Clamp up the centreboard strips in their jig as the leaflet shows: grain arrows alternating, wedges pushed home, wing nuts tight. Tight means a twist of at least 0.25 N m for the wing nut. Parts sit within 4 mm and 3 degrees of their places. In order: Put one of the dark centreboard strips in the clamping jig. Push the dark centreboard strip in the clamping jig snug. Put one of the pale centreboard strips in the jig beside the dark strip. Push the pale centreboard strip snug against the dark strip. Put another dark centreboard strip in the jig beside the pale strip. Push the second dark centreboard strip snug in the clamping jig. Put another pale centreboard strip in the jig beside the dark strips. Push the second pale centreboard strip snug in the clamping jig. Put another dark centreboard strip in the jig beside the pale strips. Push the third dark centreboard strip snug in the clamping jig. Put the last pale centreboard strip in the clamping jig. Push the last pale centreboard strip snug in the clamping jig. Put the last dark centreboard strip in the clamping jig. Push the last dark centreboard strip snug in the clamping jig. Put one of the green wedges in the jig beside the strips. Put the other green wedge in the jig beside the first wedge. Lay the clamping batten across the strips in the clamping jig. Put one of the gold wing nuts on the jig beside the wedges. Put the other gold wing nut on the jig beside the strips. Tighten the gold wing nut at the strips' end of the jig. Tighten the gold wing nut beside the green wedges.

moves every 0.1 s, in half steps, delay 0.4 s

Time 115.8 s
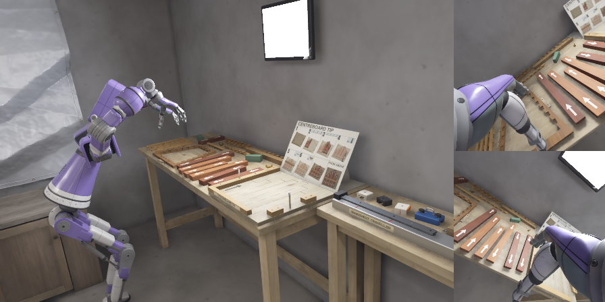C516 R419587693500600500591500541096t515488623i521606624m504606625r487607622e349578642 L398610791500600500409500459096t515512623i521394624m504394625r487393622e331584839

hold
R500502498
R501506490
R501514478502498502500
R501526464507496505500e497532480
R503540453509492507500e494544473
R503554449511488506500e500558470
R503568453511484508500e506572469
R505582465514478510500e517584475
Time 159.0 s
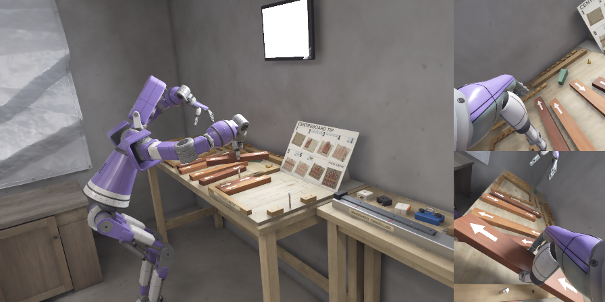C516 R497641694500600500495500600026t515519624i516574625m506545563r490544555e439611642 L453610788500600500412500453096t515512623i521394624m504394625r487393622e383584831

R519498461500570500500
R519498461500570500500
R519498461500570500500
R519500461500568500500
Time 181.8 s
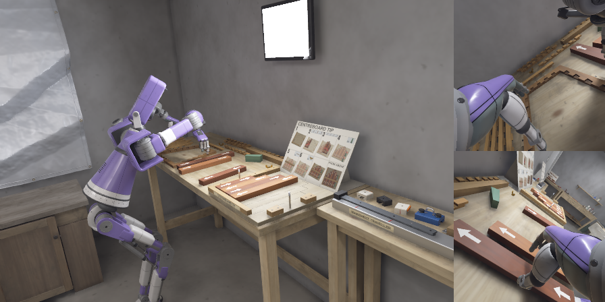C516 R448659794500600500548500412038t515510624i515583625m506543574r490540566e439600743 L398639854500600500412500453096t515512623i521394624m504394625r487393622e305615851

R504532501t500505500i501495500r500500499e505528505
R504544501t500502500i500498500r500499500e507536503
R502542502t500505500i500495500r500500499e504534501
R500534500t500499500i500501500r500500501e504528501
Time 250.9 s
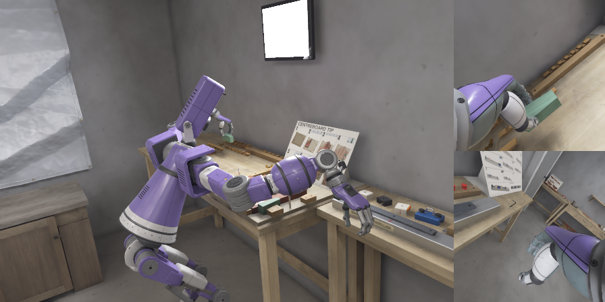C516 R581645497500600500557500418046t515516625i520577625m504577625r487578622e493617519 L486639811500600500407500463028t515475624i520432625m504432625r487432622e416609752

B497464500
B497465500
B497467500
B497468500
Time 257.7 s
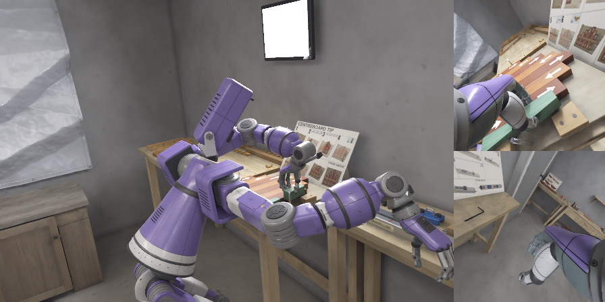C516 R605645440500600500556500417046t515516625i520577625m504577625r487578622e518617460 L551658608500600500549500413028t515474624i520432625m504432625r487431622e511595635

L536502523
L540502525
L531502520
L520502513
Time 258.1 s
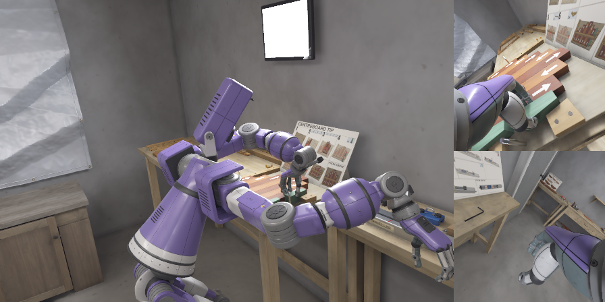C516 R605645440500600500556500417046t515516625i520577625m504577625r487578622e518617460 L552662610501600501549500413028t514475624i521433625m504432625r487431622e512600636

L511502508
L509502505
hold
hold
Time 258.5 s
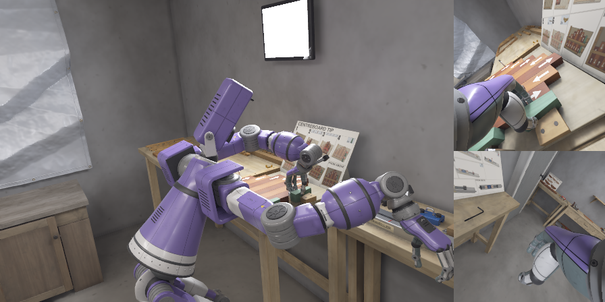C516 R605645440500600500556500417046t515516625i520577625m504577625r487578622e518617460 L559662614501600500549500413028t514475624i521433625m504432625r487431622e513603635

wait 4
L502502502t500485496i500507498m500504499r500502499
L502502502498500500500t500501500i500501500m500501500r500501500
Li500499500m500499500r500499500
Lt500501500i500498500m500498500r500498500
Lt500501500i500497500m500497500r500497500
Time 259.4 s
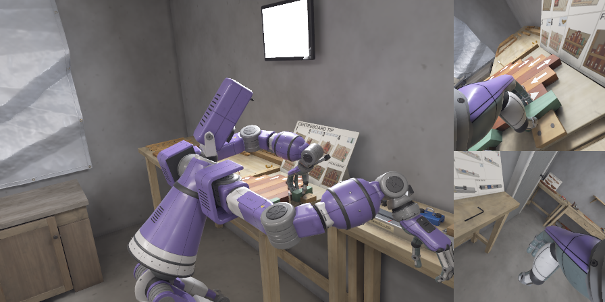C516 R605645440500600500556500417046t515516625i520577625m504577625r487578622e518617460 L560662614501600501549500413028t514475624i521433625m504432625r487431622e513603634

Lt500502500i500496500m500496500r500496500
Lt500507500i500491500m500491500r500492500
Lt500506500i500489500m501490500
Lt500504500i501490500m501491500
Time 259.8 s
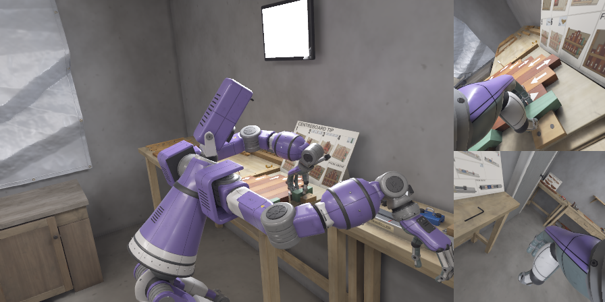C516 R605645440500600500556500417046t515516625i520577625m504577625r487578622e518617460 L561662615501600500549500413031t515478624i521432625m504431625r487431622e513603634

Li501493500r501499500
Li501496501m500497501
hold
Li500499501m500499501
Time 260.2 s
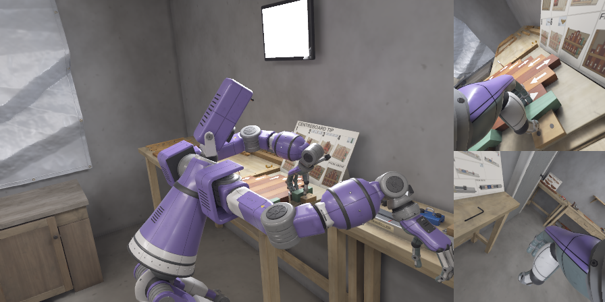C516 R605645440500600500556500417046t515516625i520577625m504577625r487578622e518617460 L561662615501600500549500413044t515483624i521425625m504424625r487423622e513603634

Lm500500501
L498492500i500501500
L500470500m499501501e495472495
L500446500i500503500m500502500e491454491
L500428500m500503500e488440484
L500436500m500502499e487446482
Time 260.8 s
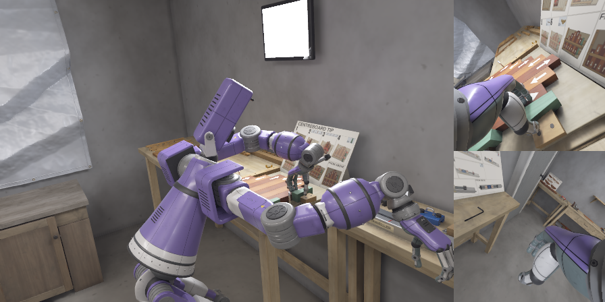C516 R605645440500600500556500417046t515516625i520577625m504577625r487578622e518617460 L561662615501600500549500413049t515484624i521419626m504419625r488422622e513603634

L500450500500500502500e489458481
L500472500i500501500e494478487
L500488500
hold
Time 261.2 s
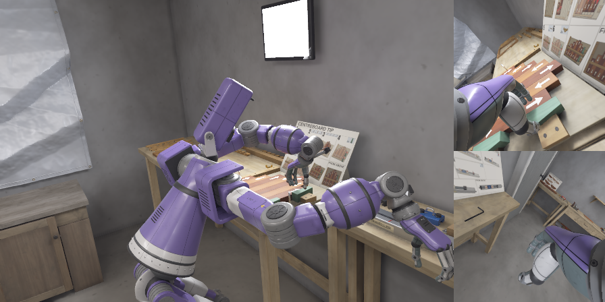C516 R605645440500600500556500417046t515516625i520577625m504577625r487578622e518617460 L561652615501600500549500413048t515484624i521422626m504421626r488422622e512595633

hold
hold
L500500500
B500502500
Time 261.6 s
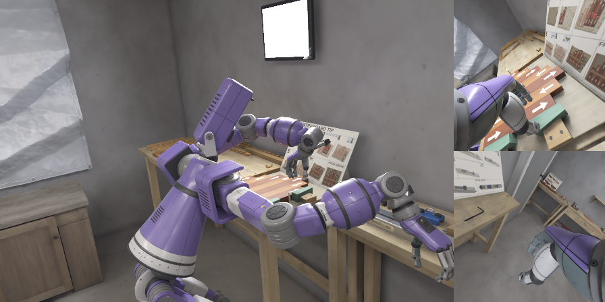C516 R605645440500600500556500417046t515516625i520577625m504577625r487578622e518617460 L561645615500600500549500413047t515484624i521423626m504422625r488422622e510589630

B500505500
B501508500
B501511500
B501513500
B501516500
B501518500
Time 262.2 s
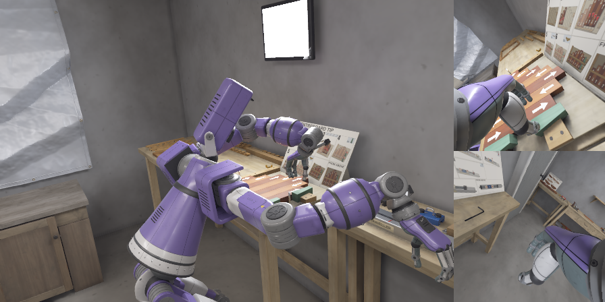C516 R605646440500600500556500417046t515516625i520577625m504577625r487578622e518617461 L560645615500600500549500413046t515484624i521423626m504422625r488422622e510589631

B502520500
B502522500
B502525500
B502528501
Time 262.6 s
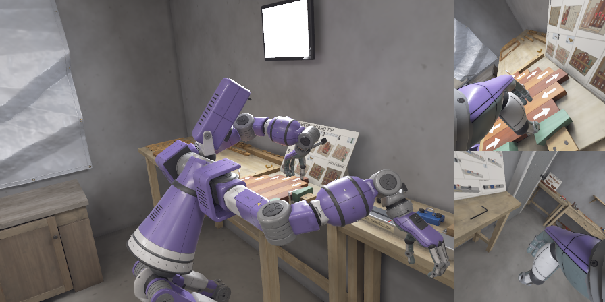C516 R603645445500600500556500417046t515516625i520577625m504577625r487578622e516617466 L558645620500600500549500413046t515484624i521423626m504422625r488422622e508589635

B502529501
B502531500
B503532500
B503535500
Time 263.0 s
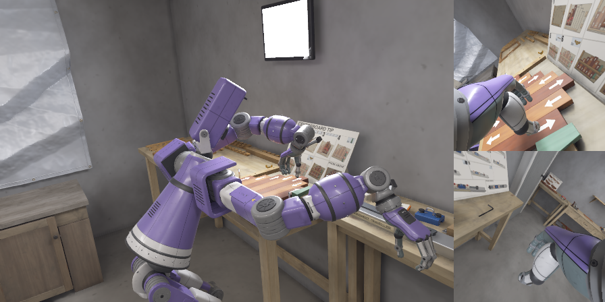C516 R599646453500600500556500417046t515516625i520577625m504577625r487578622e512617474 L555645628500600500549500413046t515484624i521423626m504422625r488422622e504589643

B503536500
B503538500
B503539500
B503540501
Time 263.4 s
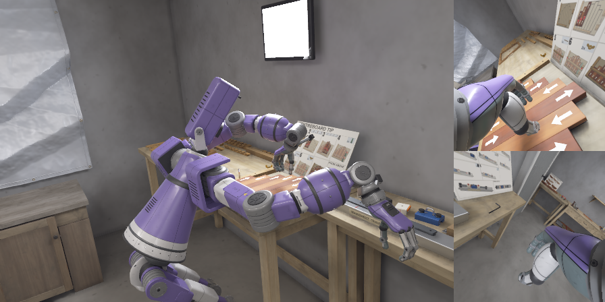C516 R594646465500600500557500418046t515516625i520577625m504577625r487578622e507617486 L549645640500600500549500413046t515484624i521423626m504422625r488422622e499589655

B503541501
B503542500
B503541500
B503542500
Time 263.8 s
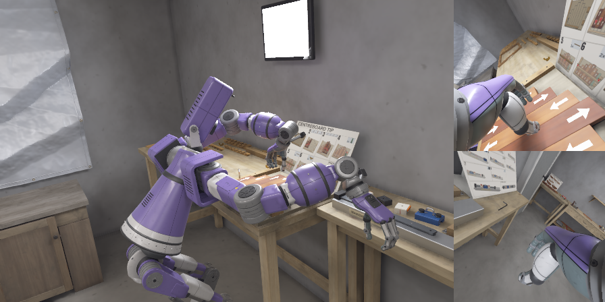C516 R588645479500600500557500418046t515516625i520577625m504577625r487578622e501617500 L543645654500600500549500413046t515484624i521423626m504422625r488422622e493589669

B503543500
B503544500
B504543501
B504542501
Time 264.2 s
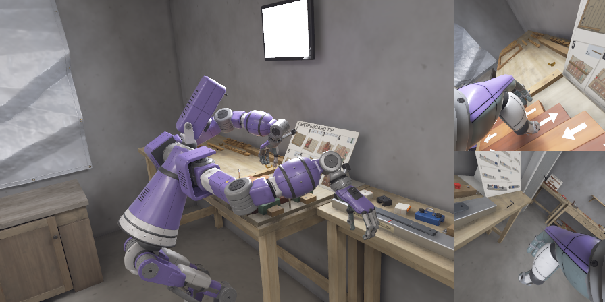C516 R581645495500600500557500418046t515516625i520577625m504577625r487578622e494617515 L536645669500600500549500413046t515484624i521423626m504422625r488422622e485589684

B503542500
B503542500
B503541500
B503540500
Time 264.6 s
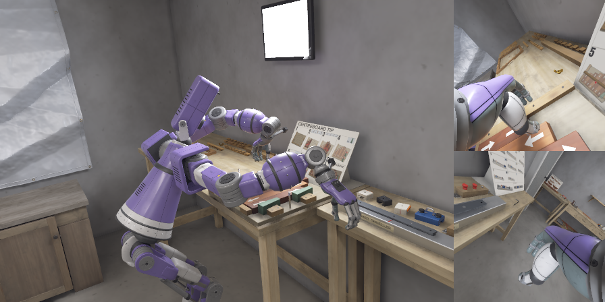C516 R574645511500600500557500418046t515516625i520577625m504577625r487578622e487617531 L529645686500600500549500413046t515484624i521423626m504422625r488422622e478589700

B503539500
B503538500
B503536501
B503535501
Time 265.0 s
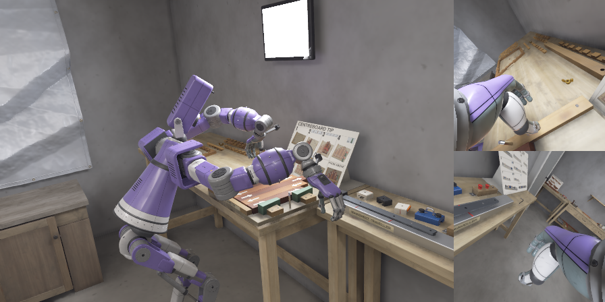C516 R567645527500600500557500418046t515516625i520577625m504577625r487578622e480617547 L522645701500600500549500413046t515484624i521423626m504422625r488422622e471589716

B502533500
B502531500
B502529500
B502527500
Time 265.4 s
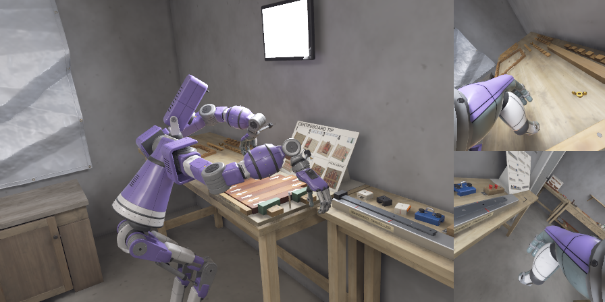C516 R561645541500600500557500418046t515516625i520577625m504577625r487578622e474617561 L515645716500600500549500413046t515484624i521423626m504422625r488422622e465589730

B502525500
B502523500
B502521500
B501518500
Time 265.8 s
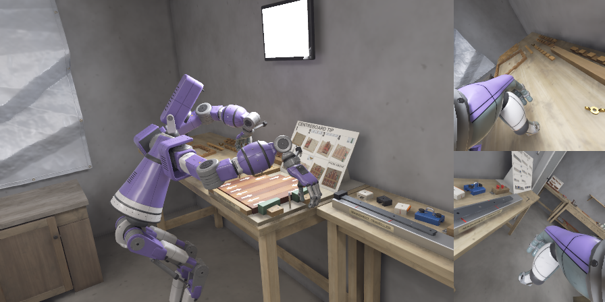C516 R555645553500600500557500418046t515516625i520577625m504577625r487578622e468617573 L510645728500600500550500413046t515484624i521423626m504422625r488422622e459589742

B501515500
B501513500
B501511500
B501508501
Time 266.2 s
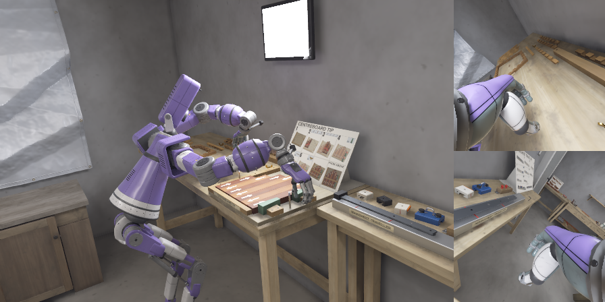C516 R551645562500600500557500418046t515516625i520577625m504577625r487578622e464617582 L506645737500600500549500413046t515484624i521423626m504422625r488422622e455589751

B501505500
hold
hold
hold
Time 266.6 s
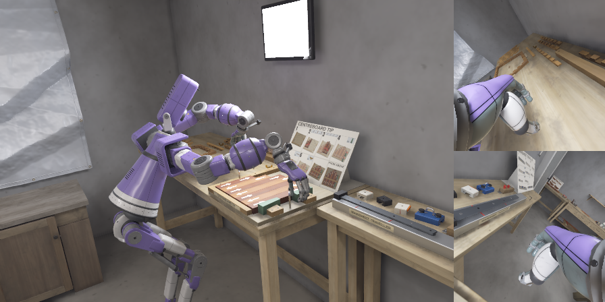C516 R549645567500600500557500418046t515516625i520577625m504577625r487578622e462617587 L503645742500600500550500413046t515484624i521423626m504422625r488422622e453589756

hold
hold
R499500533500494500500t500503500i501498501m500498500r500498500 L479498525
R498502567500486500500t500505499i500498500 L459496552
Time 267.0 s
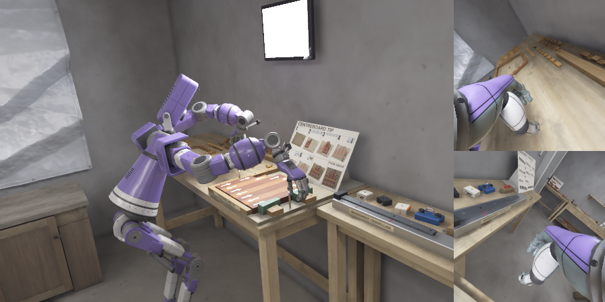C516 R549645568500600500557500418046t515516625i520577625m504577625r487578622e461617588 L503645743500600500549500413046t515484624i521423626m504422625r488422622e452589758

R497502607500480500500t500502500i500499500 L435492584e447458595
R497502630500476500500i500499500 L420490601e429442595
R496504640500472500500 L411490610e415448599
R496504642500472500500 L409490610e409466600
